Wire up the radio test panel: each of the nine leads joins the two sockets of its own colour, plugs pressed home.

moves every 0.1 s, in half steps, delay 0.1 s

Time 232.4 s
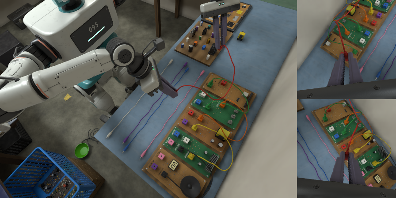C562 R516630320557582498516486402011e410571289 L567630371517582445401514490010e521584475

R595532492514516465500 L569532439464484505500
R567560495512516466500 L548558455464484505500e510546498
R535584501512516468500 L523582476466484505500
R508598508511510477500e507582478 L502596493476488504500
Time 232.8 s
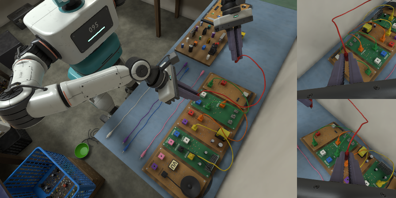C562 R535637318575566497501494400011e417580289 L582637359521566428403505476010e525592470

R494602510507506488500e503584481 L491602504486494502500
R490590509503502495500e503570489 L489592505494498501500
R491574506e505554497 L491574504
R495554503 L493554504
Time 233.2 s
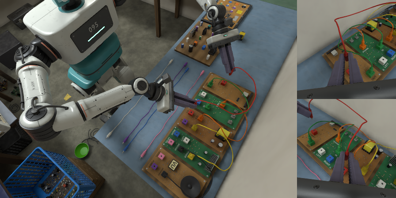C562 R535658320582557497496500400011e419597285 L581658359525557422405500470010e525603474

R497538503 L495538503
R498518500 L498518500
L500506500
R500500500
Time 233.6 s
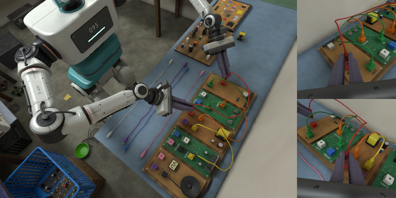C562 R535666321582557497496500400011e419604285 L580666360525557422405500470010e525607474

R500500500 L498500500
R500502500 L498502500
R499510496 L500510502
R500520492 L502520501
R500520494 L502518501
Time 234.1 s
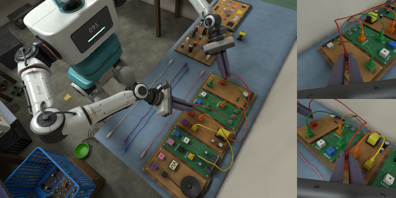C562 R534667321582557497496500400011e419604285 L580667360525558422405500470010e525607474

R500514498 L500514500
R500510500 L500512500
R500514500 L500514500
R498520500500500502500 L499520502502500500500
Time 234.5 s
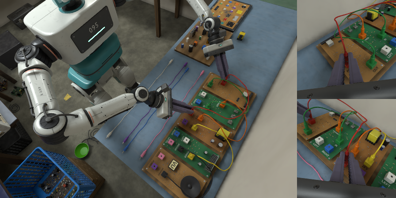C562 R534671320582557497496500400011e419607285 L580671360525557422405500470010e525609473

R498528499501500506500e507502504 L499530504504500501500
R496542499500500508500e510500506 L497542505507500504500
R494552500501502510500 L498552507510500506500
R494546500 L498554507
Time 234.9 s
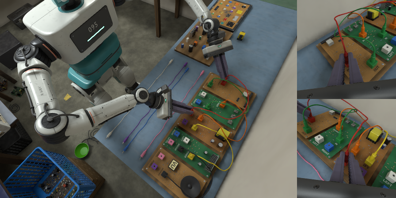C562 R534673320582557497496500400011e420608285 L580672360525557422405501469010e525610473

R494544500 L498544507
R496530499502500510500 L497530505507502504500
R498516500501500506500 L499516502505502503500
R500504500501500504500 L499504502503500503500
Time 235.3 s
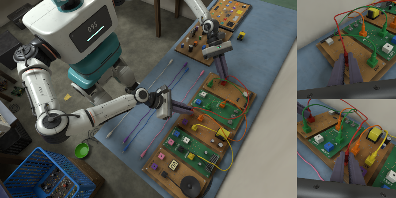C562 R534673320582557496496500400011e419609285 L581673360526556422405501469010e525611472

R500496500500500502500 L498496500502500501500
R500494500 L498494500
hold
hold
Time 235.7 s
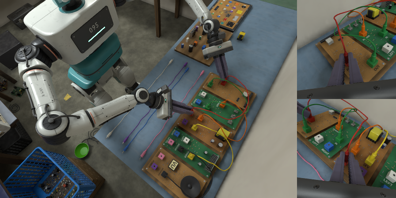C562 R535673320582558497496500400011e419609285 L581673360525558422405500469010e525610473

R500494500500500498510 L498494500498500500510
R500494500500500498508 L498494500498500500508
hold
hold
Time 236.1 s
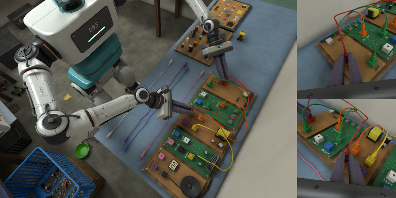C562 R535673320582558497496500400011e419608285 L581673360525557422405500469012e525610473

hold
hold
R489496499 L498492509
R471478501500500502500 L492476525502502500500
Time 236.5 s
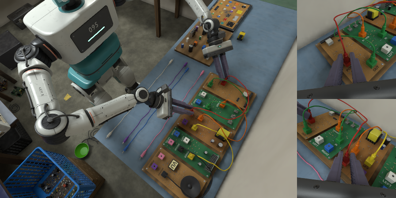C562 R535672320582557497496500400019e419608285 L580672360525557422405500470018e525610473

R455460501496496509500 L483464537510506498500
R442452498490490519500e474404494 L476460545520510497500
R436450494487486528500e474382504 L470462545528514497500
R436448492485484531500e472386513 L467466541532514496500e493454512
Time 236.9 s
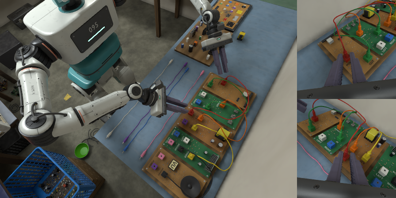C562 R526664320578562497499497400019e414597283 L577665367523562425404504473018e523604479

R435450490486484533500 L464472536533516494500
R434452486488486532500 L460478531533516494500
R430458485488486532500 L456484528534516495500
R426466484486484533500 L451490527534516495500
